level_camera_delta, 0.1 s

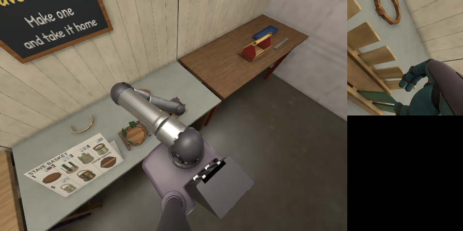R 27 882 547, 35 90 27, -60 0 80, 27, tips 15 26 124, 24 68 125, 7 68 125, -10 40 66, -22 39 59. Base. Camera 1033, 0 88 47, 100 0 0

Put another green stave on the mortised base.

R505532501500500500499t500500500i500500500m500500500r500500500l501500501
